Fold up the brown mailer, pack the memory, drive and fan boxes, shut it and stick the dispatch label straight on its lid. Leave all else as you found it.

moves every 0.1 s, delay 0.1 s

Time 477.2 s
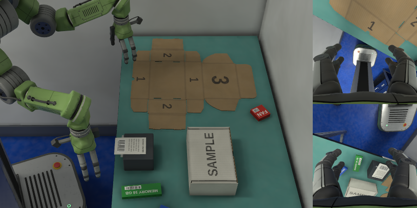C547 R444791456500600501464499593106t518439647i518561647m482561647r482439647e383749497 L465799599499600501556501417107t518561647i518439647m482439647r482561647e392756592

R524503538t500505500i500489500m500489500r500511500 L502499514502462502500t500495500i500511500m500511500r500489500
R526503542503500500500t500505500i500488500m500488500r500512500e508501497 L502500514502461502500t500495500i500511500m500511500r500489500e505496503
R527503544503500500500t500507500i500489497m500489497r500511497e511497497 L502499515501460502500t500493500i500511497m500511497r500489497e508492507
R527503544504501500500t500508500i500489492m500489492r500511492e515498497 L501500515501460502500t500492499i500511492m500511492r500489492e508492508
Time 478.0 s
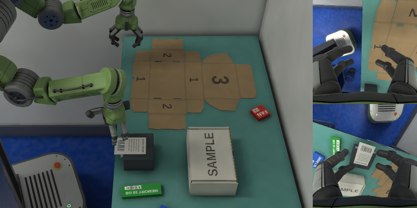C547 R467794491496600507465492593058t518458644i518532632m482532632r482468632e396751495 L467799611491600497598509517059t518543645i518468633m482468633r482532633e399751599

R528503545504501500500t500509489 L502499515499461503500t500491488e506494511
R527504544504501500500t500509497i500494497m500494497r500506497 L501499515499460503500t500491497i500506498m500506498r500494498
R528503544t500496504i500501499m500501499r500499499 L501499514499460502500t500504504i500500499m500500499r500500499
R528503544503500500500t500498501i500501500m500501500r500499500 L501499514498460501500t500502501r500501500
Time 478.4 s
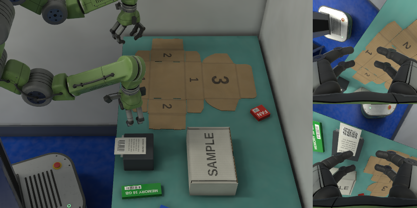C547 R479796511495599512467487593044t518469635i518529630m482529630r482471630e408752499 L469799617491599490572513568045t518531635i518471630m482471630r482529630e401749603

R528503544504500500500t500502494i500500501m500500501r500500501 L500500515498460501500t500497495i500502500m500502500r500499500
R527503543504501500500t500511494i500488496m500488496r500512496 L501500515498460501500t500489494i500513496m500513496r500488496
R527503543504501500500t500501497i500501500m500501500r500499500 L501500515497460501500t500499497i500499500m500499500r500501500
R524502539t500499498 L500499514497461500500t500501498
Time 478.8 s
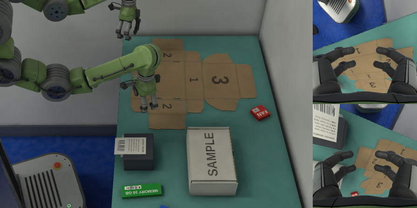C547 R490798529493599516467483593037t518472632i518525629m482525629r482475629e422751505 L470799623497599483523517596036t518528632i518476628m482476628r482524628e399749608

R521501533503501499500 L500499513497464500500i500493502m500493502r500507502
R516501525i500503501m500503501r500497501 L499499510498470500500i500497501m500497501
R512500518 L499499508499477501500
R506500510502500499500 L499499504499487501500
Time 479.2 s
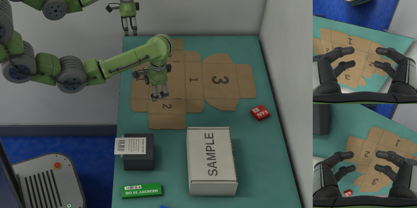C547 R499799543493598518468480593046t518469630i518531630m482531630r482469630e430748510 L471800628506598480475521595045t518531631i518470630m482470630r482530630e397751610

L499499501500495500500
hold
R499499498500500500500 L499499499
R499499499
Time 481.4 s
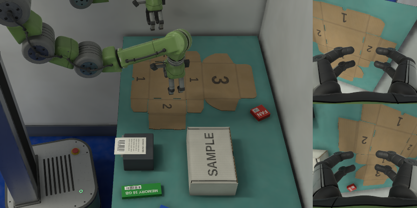C547 R518799550497598520485479597046t518469630i518531631m482531631r482469631e444748529 L504799638503598480485521597045t518531631i518469630m482469630r482530630e428751633

B550542455
B547541458
B543537462
B537532466
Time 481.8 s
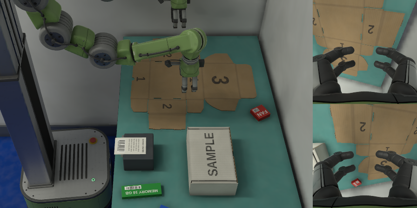C547 R532799552499598521497479598046t518469630i518531631m482531631r482469631e455748540 L529800641500598479497521598045t518531631i518469630m482469630r482530630e453751645

B530526473
B522520480
B513512488
hold
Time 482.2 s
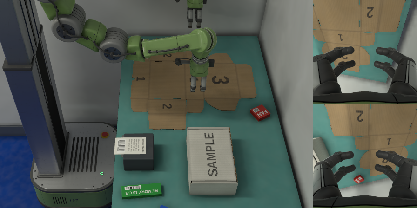C547 R539800552500598521503479598046t518469630i518531631m482531631r482469631e461748544 L542800641499598479503521598045t518531631i518469630m482469630r482530630e465751650

hold
hold
hold
hold
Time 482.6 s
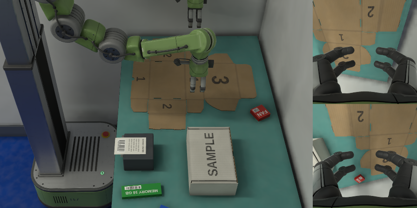C547 R538799551501598521503479598046t518469630i518531631m482531631r482469631e461748544 L541799640500598480503520598045t518531631i518469630m482469630r482530630e465751650

hold
hold
hold
hold
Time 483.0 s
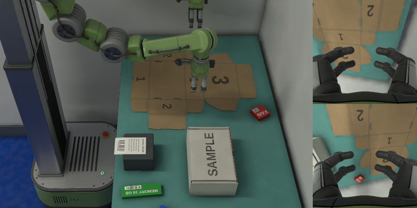C547 R539800552500598521503479598046t518469630i518531631m482531631r482469631e462748545 L542800641499598479503521598045t518531631i518469630m482469630r482530630e466751650

hold
hold
R499502500 L499502500
R500507500e502506500 L500507500e502506500
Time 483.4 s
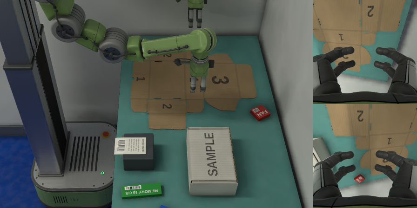C547 R538800551501598521503479598046t518469630i518531631m482531631r482469631e461748545 L541800641499598479503521598045t518531631i518469630m482469630r482530630e466751650

R500513501e502514500 L499513500e502514500
R499520500e502520500 L499520501e502520500
R499524500e501522500 L499524500e501521500
R498526500e501523500 L498526500e501521500
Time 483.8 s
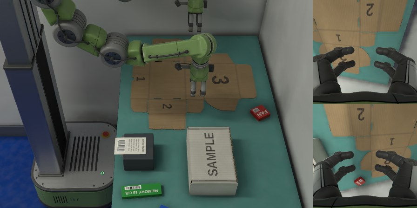C547 R539808551501598521503479598046t518469630i518531631m482531631r482469631e461756545 L542808641499598479503521598045t518531631i518469630m482469630r482530630e466759650

R498522500e501521500 L499522500e501520500
R499520500e502520500 L499520500e502520500
R499520500e502520500 L499519500e502520500
R499520500e502521500 L499520500e501520500
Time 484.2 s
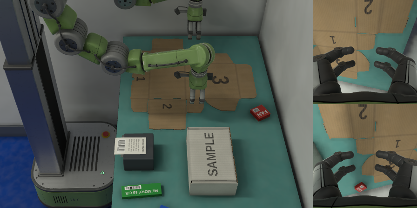C547 R539818552501598521503479598046t518469630i518531631m482531631r482469631e461765545 L542818641499598479503521598045t518531631i518469630m482469630r482530630e465768650

R499520500e502521500 L499520500e502520500
R499521500e502521500 L498521500e501520500
R499520500e502520500 L498520500e501520500
R499519500e502519500 L499519500e502520500
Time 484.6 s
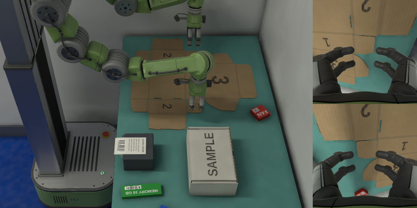C547 R539827552501598521503479598046t518469630i518531631m482531631r482469631e461774545 L542827641499598479503521598045t518531631i518469630m482469630r482530630e465777650

R499520500e502520500 L499520500e502520500
R499521500e502521500 L499521500e502520500
R499517500e502520500 L499517500e502520500
R499511500e502516500 L499511500e503517500
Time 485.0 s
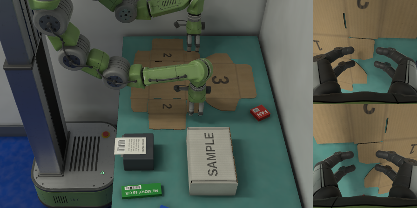C547 R539835552501598521503479598046t518469630i518531631m482531631r482469631e461783545 L542835640499598479503521598045t518531631i518469630m482469630r482530630e465786650

hold
R498500500
hold
hold
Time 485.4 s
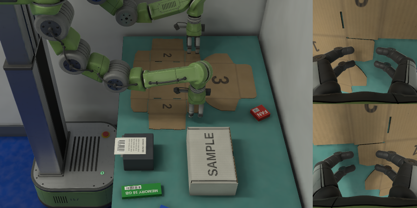C547 R538836551501598521503479598046t518469630i518531631m482531631r482469631e461785545 L542836641499598479503521598045t518531631i518469630m482469630r482530630e466788650

hold
R502506502 L500506501
R504511504 L501512501
R503512503500499500500 L501512501500499500500
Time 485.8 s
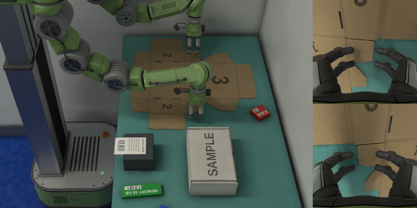C547 R539839552500598521503479598046t518469630i518531631m482531631r482469631e462785545 L542839641499598479503521598045t518531631i518469630m482469630r482530630e466788650

R501508501 L500508501
R499504500 L499505501
L498502500
Lt500501501r500501501
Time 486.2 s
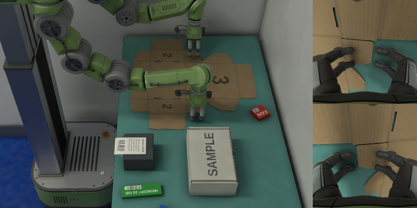C547 R540841552501598521502479598046t518469630i518531631m482531631r482469630e463785545 L542841641500598480503520598044t518530630i518469630m482469630r482530630e466788650

hold
R499501501t500498501i500501500m500501500r500498501 L498502499t500503501i500499500m500499500r500503501
R499501504 L498502496
R499501507 L498502493t500503501r500503501
R499502509t500499501 L498502492t500502501i500499500m500499500r500502501
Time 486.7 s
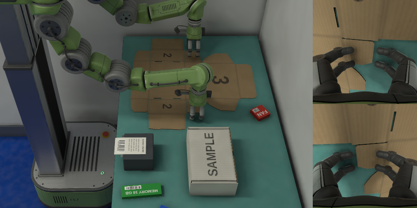C547 R540841554501598520502480598048t518467631i518532631m482532631r482467631e463785545 L542841640500598480502520598048t518533630i518469630m482469630r482533630e466788649

R499501508 L498502492
R499499506 L498499494
R499496503 L498496496t500499501
R499492502t500501500r500501500 L498492497498500500500
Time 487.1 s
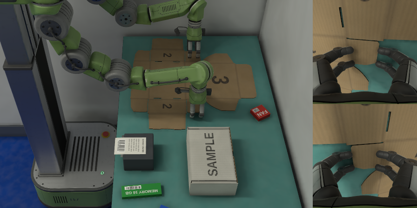C547 R540840556500598520502480598050t518466632i518532631m482532631r482466631e463785546 L542840638499598480502520598051t518535632i518468630m482468630r482534631e466788649

R498487503502500500500t500503500 L498488497r500498500
R498484504502500501500t500504499r500502500 L498485496499501501500t500496499r500497500
R499483506502500503500r500503499 L498482494499501503500t500495498
R500482509502499504500t500505498r500504499 L499481491498501504500r500496499
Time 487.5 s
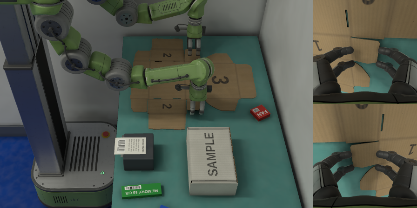C547 R540835556499598522503478598051t518465632i518532631m482532631r482466631e464783546 L542835637498598479503521598051t518535632i518468630m482468630r482535632e467787649

R500482512502499504500 L499482488498501504500t500494498r500495499
R500482516502499504500t500506498 L499483484498501504500
R500483519502499504500r500505500 L498484481498501505500r500494499
R500486521504498505500t500502500 L498486479496502505500t500501500r500491499
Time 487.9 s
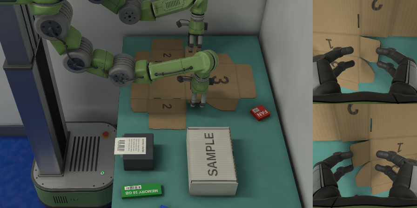C547 R540827561494597523503477597046t518470630i518532631m482532631r482463631e468778548 L542827632493597477502523597046t518530630i518468630m482468630r482538631e471783647

R499489523506498505500t500498500r500509499 L498490477494502505500r500489499
R499497525507498503500r500509500 L498497475493502504500r500489500
R499505525507499502500t500498500r500507501 L497504474493501503500r500492502
R499511523507499501500r500501504 L497511476493501502500r500498504
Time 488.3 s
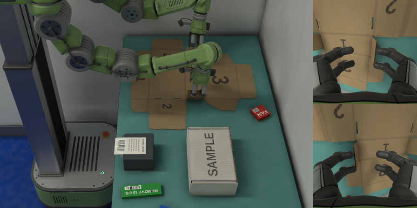C547 R540823571490595530503470595048t518468630i518532631m482532631r482477625e471776550 L542823623489595470502530595047t518531630i518468630m482468630r482523625e474780645

R499514521507500501500r500495507 L497515479493501501500r500505506
R499515519r500492506 L497516481r500509507
R499511517r500494503 L497512484r500507503
R497513513500499499500 L496513488500500500500r500506502
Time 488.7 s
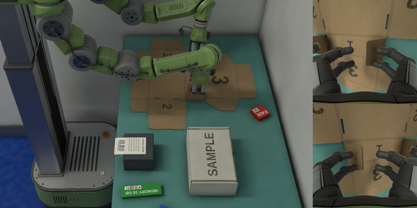C547 R541829579489593536503464593048t518468630i518532631m482532631r482470632e470779552 L542829614488593465503536593047t518532630i518468630m482468630r482529632e473782643

R498514509r500496500 L496515491
R499514505499500500500 L498514495501500500500r500503500
R500513502 L499513498
R499511501 L500510499
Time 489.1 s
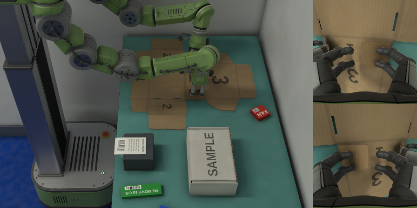C547 R540835581489593534503466594048t518468630i518532631m482532631r482467631e470780553 L541835612487593466503535594047t518532630i518468630m482468630r482532632e472782641

R499507501r500499500 L500506499r500502500
L499502499
R499498500 L498499500
R499489500499501498500r500499500 L498489501501499498500r500501500
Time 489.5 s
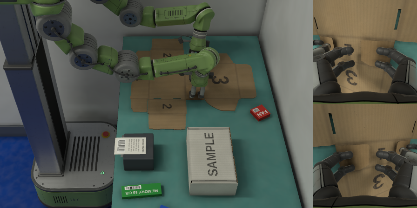C547 R540837582489593535502466594048t518468630i518532631m482532631r482467631e470781553 L541837612487593466503535594047t518532630i518468630m482468630r482533631e472783641

R498477499497501496500 L499477502503498496500
R497464497495502494500 L498463503505498494500
R494457494494502494500 L494457506506498493500
R485467489495502495500r500501499 L486467512505499495500r500499499
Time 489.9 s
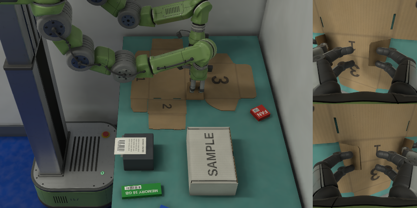C547 R540824580498596529503471596048t518468630i518532631m482532631r482466631e466781554 L541824613496596472502528596047t518532630i518468630m482468630r482534631e469785640

R476483484496501498500 L477484518504500498500
R472492481496500499500r500501500 L473493521503500499500
R467497479497500500500 L468497523503500499500r500499500
R459502476497500500500 L461501527
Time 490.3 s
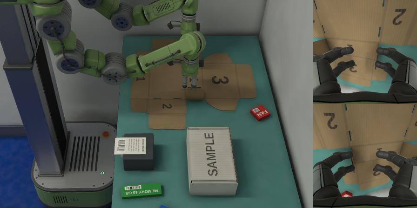C547 R529819573501597524503476597048t518468630i518532631m482532631r482467631e455784552 L530819622500597476503524597047t518532630i518468630m482468630r482533630e460789643

R452506473497500501500 L454506529502500501500
R446511474 L448511529502500501500
R442517475 L443517528502500501500
R440522478 L442521526
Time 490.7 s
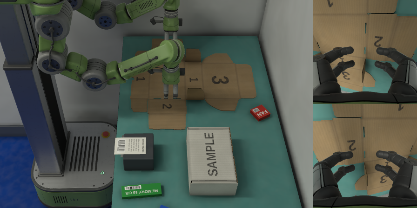C547 R508823562502598522503478598048t518468630i518532631m482532631r482468631e434789548 L509823634500598479503521598047t518532630i518468630m482468630r482532630e438791647

R443523481 L444523523
R449524484 L450524519
R458523488 L459523514
R469521493 L470521509
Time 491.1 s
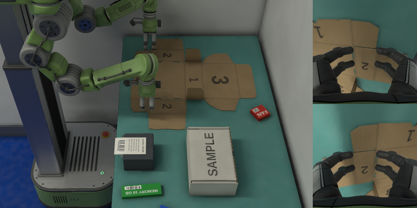C547 R486832555501598522503478598048t518468630i518532631m482532631r482468631e413794548 L489832642500598479503521598047t518532630i518468630m482468630r482532630e417797648

R478518496 L479518505
R489510498 L489510502
Re493486501 Le489479498
R499500500 L499500500
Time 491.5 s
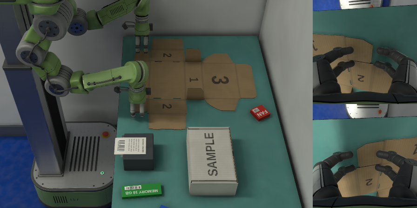C547 R481837554501598521503479598048t518468630i518532631m482532631r482468631e406793549 L483837643499598479502521598047t518532630i518468630m482468630r482532630e411799647

L499500500
hold
R500500500 L499500500
R500503500 L499503500
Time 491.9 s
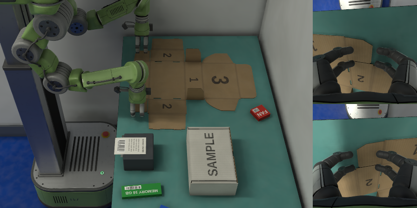C547 R481837554500598521503479598048t518468630i518532631m482532631r482468631e406792549 L483837643499598479503521598047t518532630i518468630m482468630r482532630e411799647

R499505501 L499505499
R498506501 L499506499
R498506501 L499506498
R499506501 L499506498
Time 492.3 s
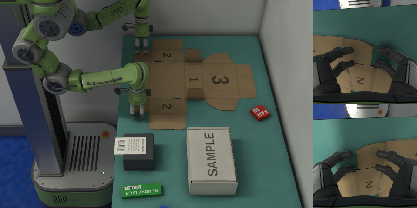C547 R480840554500598521503479598048t518468630i518532631m482532631r482468631e405793549 L483840642499598479503521598047t518532630i518468630m482468630r482532630e410800647

R499505502 L499505498
R499503504 L498503496
R499502506 L498502494
R499502508r500501500 L499502492
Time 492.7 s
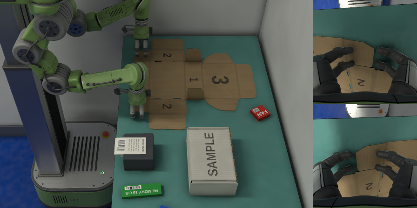C547 R481841555501598521503479598048t518468630i518532631m482532631r482467630e405793549 L483841641500598480503520598048t518532630i518468630m482468630r482532630e409800647

R499501508 L499501493t500500501
R499498505 L499499495
R499495503r500502501 L499495497r500499501
R499491503t500503500 L499492497498500500500
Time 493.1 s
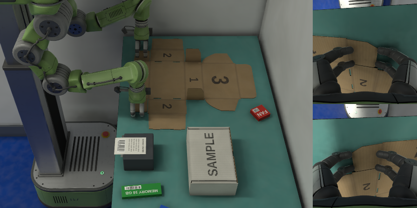C547 R481840557501598521503479598051t518465631i518532631m482532631r482466631e405793549 L483840639499598480503520598050t518534632i518468630m482468630r482533631e410800647

R499488503r500503500 L499488496
R499485505501500501500t500504499 L499485495499500501500t500496499
R500483507502499502500t500505499r500504499 L499483493499501502500r500496499
R500483509502499502500 L499483491498501502500t500494498
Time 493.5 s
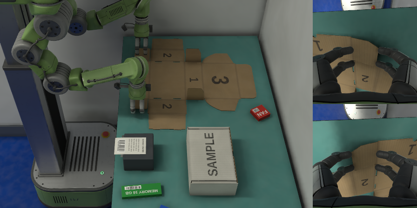C547 R481834558500598521503479598051t518465632i518532631m482532631r482466631e406791549 L483834638498598479503521598051t518535632i518468630m482468630r482535632e411798647

R499483512502499502500t500506498r500505499 L499483488498500502500r500495499
R499483516503499503500t500507498 L498483484498500503500t500494498
R500485519503499503500r500506499 L498485481497501503500t500494497r500495499
R500488521504499503500t500506499 L498488478495501503500t500494498r500495500
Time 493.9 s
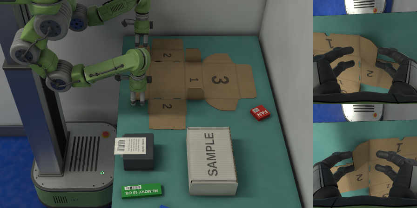C547 R481826563497597523503477597048t518468630i518532631m482532631r482468629e409788548 L483826633496597477502523597048t518533630i518468630m482468630r482533629e413791647

R500492523506499503500r500504501 L498491477494501504500t500495499r500495501
R500498524507500502500t500502501r500502503e503499500 L498498476493501503500t500499501e501493500
R500504524507500502500r500499504e501503500 L498505476493501502500t500503501r500498503e498500500
R500511522507499501500t500497503r500496505e501503500 L497511477493501502500t500505502r500502505e498506500
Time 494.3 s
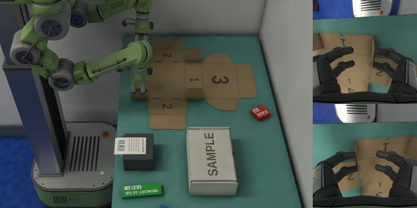C547 R481823573496595530503470595041t518474629i518532631m482532631r482476626e411787548 L482823624494595470503530595043t518527628i518468630m482468630r482525626e414788647

R500516520507499501500t500495503r500493506e498502500 L498516479493500502500t500506503r500506507e497510500
R500517519t500496501r500489507 L500515481t500502501r500508506
R499514516r500494502 L499513484r500505503
R498514512t500498499r500496501 L498514488
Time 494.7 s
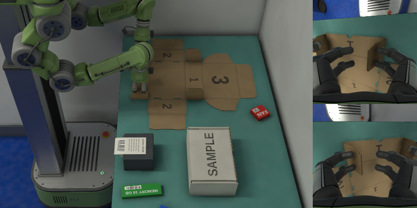C547 R481829581494593535502465594047t518469631i518532631m482532631r482467633e411789548 L482829616492593465502535594048t518532631i518468630m482468630r482532633e413792647

R499515508500500500500r500498500 L498515491500500500500r500503500
R499515505 L499515495r500502500
R500513502r500500499 L499513498501500500500r500501499
R500509501 L499510499
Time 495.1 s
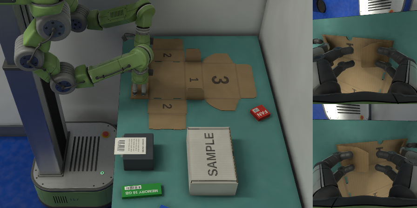C547 R481835583494594535502465594048t518468631i518532631m482532631r482467632e410791548 L482835613492594466502534594048t518532631i518468630m482468630r482533632e413795647

R500506501 L499506499
R499503501499500500500 Lr500501500
R499499500 L499499500
R499489499498501499500r500500499 L500490501501500499500
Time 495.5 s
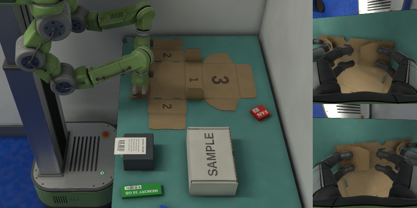C547 R481837583494594534502466594048t518468631i518532631m482532631r482467631e411792548 L482837613492594466502534594048t518532631i518468630m482468630r482533631e413795647

R499477498497501498500 L500479502502500498500r500500499
R499464497496501497500e504498501 L499467502504499496500
R501459491495501496500r500501500 L503461501505499496500
R507465475494501497500 L516466495506499497500
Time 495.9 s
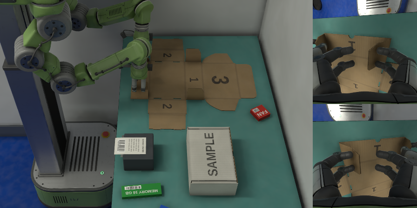C547 R482824581499596529502471596048t518468630i518532631m482532631r482467630e411790548 L483825614497596471503529596048t518532631i518468630m482468630r482533631e413791647

R513478458494501499500e504488501 L531476488506499498500r500499500e533480491
R520492447495500500500 L541490483505500499500
R524502444496500500500 L544503481505500499500
R525512447 L539519483507500499500
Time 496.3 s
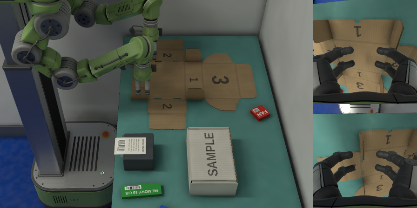C547 R489819561500597523503477597048t518468630i518532631m482532631r482468630e417784548 L498820608499598479503521598048t518532631i518468630m482468630r482532631e430785642

R525519454498500500500 L530529487509500499500
R525524459 L521535490511500499500
R526526462 L516536492511500498500
R526526465 L512531494509500498500
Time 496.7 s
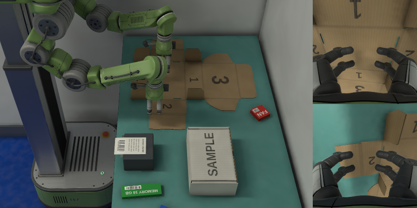C547 R500828543500598522503478598048t518468630i518532631m482532631r482468630e427786545 L509833604499600494503506600048t518532631i518468630m482468630r482532631e440788636

R524525468 L508523496506500499500
R519520474 L504513498503500499500
R513514482
R506506491
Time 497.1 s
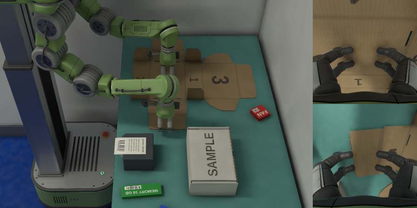C547 R509837532500598521503479598048t518468630i518532631m482532631r482468630e436788541 L512839603500600500503500600048t518532631i518468630m482468630r482532631e442789634

hold
hold
hold
R500500501
